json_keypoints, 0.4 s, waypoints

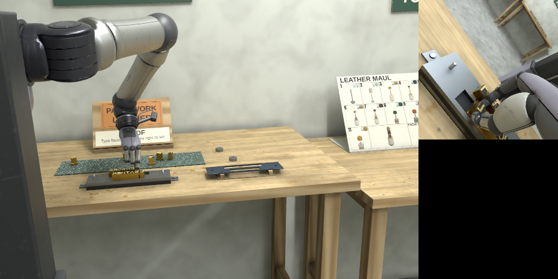R 381 -248 37, -2 0 -100, -99 -11 2, 4, tips 14 27 104, 13 51 106, 6 38 53, -9 36 47. Base. Camera -750 -312 435, 95 -12 -28, -14 -99 -3
{"arm": {"points": [382.6, -248.1, 156.7, 392.6, -247.0, 36.5, 368.5, -249.6, 36.9], "thumb": [13.8, 27.3, 104.4], "index": [12.9, 50.8, 105.9], "middle": [5.7, 37.6, 53.1], "ring": [-9.0, 36.4, 46.8]}, "base": [0.0, 0.0, 0.000]}

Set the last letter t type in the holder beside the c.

{"arm": {"points": [379.3, -245.2, 155.6, 389.1, -244.2, 35.6, 369.2, -246.3, 35.6], "thumb": [13.9, 38.7, 100.7], "index": [15.2, 38.6, 101.7], "middle": [5.7, 37.6, 53.0], "ring": [-9.0, 36.0, 46.8]}}
